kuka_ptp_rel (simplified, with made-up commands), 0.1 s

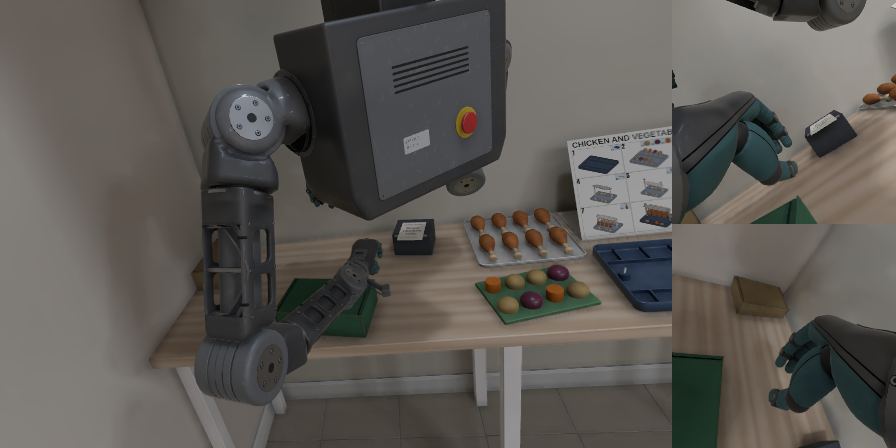R joints 22 21 -57 138 1 -108 52, 345 -19 288, 0 -1 -100, 99 17 0, 30, tips 15 24 124, 24 69 125, 7 70 126, -10 40 66. L joints -22 27 -52 111 49 7 -51, 246 -82 115, 44 -54 -72, -44 56 -70, 19, tips 15 -30 124, 21 -64 125, 4 -64 125, -13 -65 122. Torso joints 625. Base. Camera -523 441 680, 79 -44 -42, -55 -82 -18

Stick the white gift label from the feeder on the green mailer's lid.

R: PTP_REL {A1 0.06, A2 -0.09, A3 0.00, A4 -0.09, A5 0.00, A6 0.00, A7 -0.01}
R: GRIP(30.2)
L: PTP_REL {A1 2.73, A2 -2.59, A3 -2.09, A4 -3.57, A5 -0.60, A6 1.66, A7 0.78}
L: GRIP(19.7)
